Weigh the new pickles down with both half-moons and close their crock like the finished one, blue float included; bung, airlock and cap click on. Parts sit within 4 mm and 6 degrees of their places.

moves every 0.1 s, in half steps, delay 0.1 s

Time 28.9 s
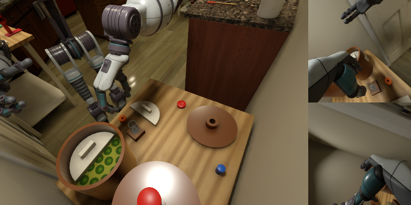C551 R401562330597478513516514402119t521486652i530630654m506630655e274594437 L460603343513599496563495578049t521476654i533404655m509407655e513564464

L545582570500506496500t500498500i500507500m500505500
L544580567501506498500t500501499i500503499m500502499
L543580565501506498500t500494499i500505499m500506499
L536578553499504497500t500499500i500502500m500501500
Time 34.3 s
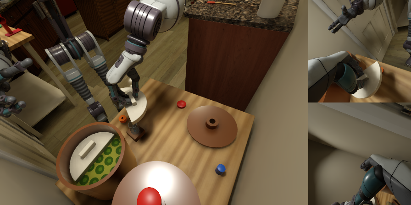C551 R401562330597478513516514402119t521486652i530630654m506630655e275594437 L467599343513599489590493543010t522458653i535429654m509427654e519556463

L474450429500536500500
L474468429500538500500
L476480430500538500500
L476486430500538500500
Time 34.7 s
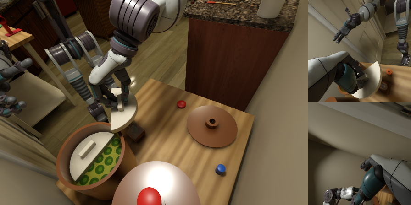C551 R401562330597478513516514402119t521486652i530630654m506630655e275594437 L462588329508599486598494517010t522458653i535429654m509427654e516551442

L474488429500538500500
L475486428500538500500e456468400
L474488429501538498500e451464402
L476488430501538498500e445462403
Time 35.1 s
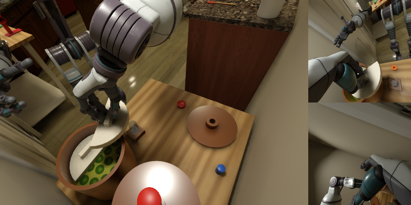C551 R401562330597478513516514402119t521486652i530630654m506630655e275594437 L456586314503599484599495489010t522458653i535429654m509427654e507546421

L476490430500538500500t505472489e437462405
L476494430498536499500e432460407
L476502435498534499500e428460414
L482518452499526497500e441476435
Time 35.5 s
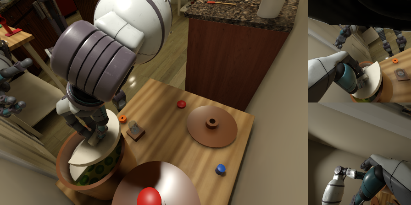C551 R401562330597478513516514402119t521486652i530630654m506630655e275594437 L451585299498599484592496462010t522458653i535429654m509427654e494538401

L490530473499516497500e459494462
L499528490e481504484
L501512498e495502497
hold
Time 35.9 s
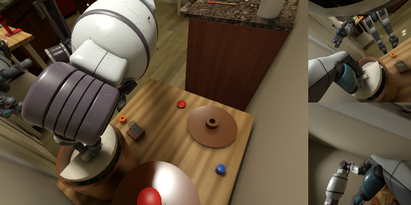C551 R401562330597478513516515402119t521486652i530630654m506630655e275594437 L448590292496599485586496450010t522458653i535429655m509427654e484536392

L499500502
hold
hold
L497510501501500503500e501494498
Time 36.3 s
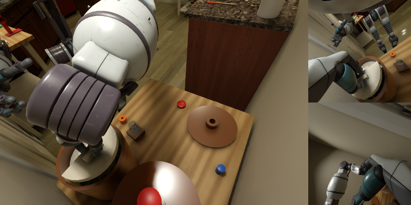C551 R401562330597478513516514402119t521486652i530630654m506630655e275594437 L448591292497599485586495450010t522458653i535429655m509427654e484536392

L497526501e502490497
L497540501501502503500e500490496
L498546499e500494496
L500548500e498494496
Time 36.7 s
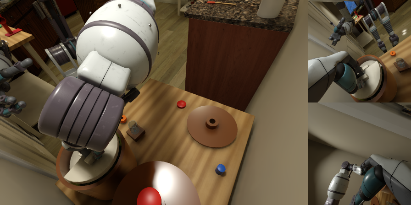C551 R401562330597478513516515402119t521486652i530630654m506630655e275594437 L448597292495599485586497450010t522458653i535429655m509427654e484535391

L502548501e496496495
L502542501e492502498
L499538502e491512499
L499530502e493514500
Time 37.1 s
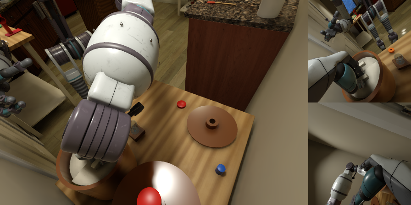C551 R401562330597478513516514402119t521486652i530630654m506630655e275594437 L448607292495599485586497449010t522458653i535429655m509427654e482535390

L502520501e493508500
L502510501e497502501
L499502502e499500502
Le502502501
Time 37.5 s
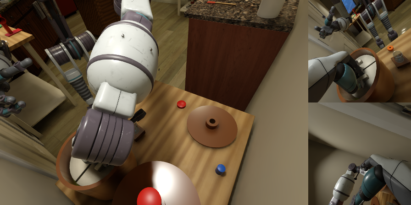C551 R401562330597478513516514402119t521486652i530630654m506630655e275594437 L448612292495599485586497449010t522458652i535429655m509428654e481537390

hold
hold
L502498501
L503500499500502500500t504478493i497512496m499510496
L503500499t501493498i499504499m500503499
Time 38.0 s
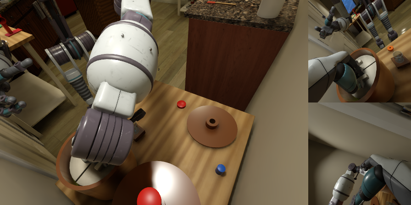C551 R401562330597478513516515402119t521486652i530630654m506630655e275594437 L448612292495599485586497449010t522458652i535429655m509428654e481537390

L503498499t500501500i500500499m500499500
Li500500499
Li500499500
Lt500501500m500499500
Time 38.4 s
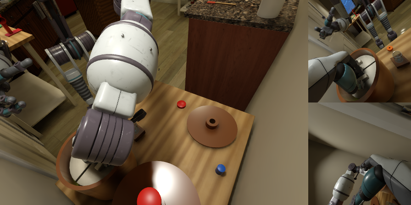C551 R401562330597478513516514402119t521486652i530630654m506630655e275594437 L448612292494599485586497448013t522460653i535427655m510426654e481537390

Lt500503500i500497500m500497500
L500500500t500507500i500491500m500493500
Lt500507500i499490500m500492500
Lt500503500i499494500m500495500
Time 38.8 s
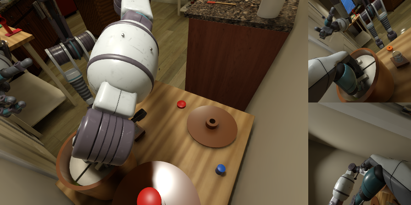C551 R401562330597478513516514402119t521486652i530630654m506630655e275594437 L448612292495599485586497448024t522465653i535421655m509421654e481536390

hold
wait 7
L500496500
L500484500
L500466500
